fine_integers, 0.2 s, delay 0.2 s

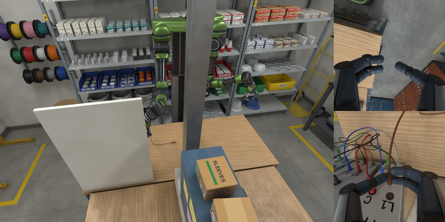R 693 -449 264, 9 -26 -96, -9 96 -27, 4, tips 0 -11 127, 12 10 129, -12 11 130. L 302 518 151, 22 4 -97, -17 98 0, 22, tips 0 20 130, 12 -19 130, -12 -19 130. Base. Camera 1506 -369 1113, -78 9 -63, 14 99 -3
69339,-44883,26363,-1599,30364,-4059,448,0,-1089,12696,1151,1030,12922,-1152,1109,13033,30185,51806,15065,-2562,29051,257,2155,0,1992,12964,1151,-1869,13033,-1152,-1877,13031,0,0,0

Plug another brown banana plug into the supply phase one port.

69830,-44843,26352,-1620,30307,-4065,0,0,-203,12202,1152,392,12578,-1151,206,12549,30149,51788,15086,-2563,29049,257,2179,0,1988,12970,1151,-1957,13045,-1152,-1945,13105,5,6,4
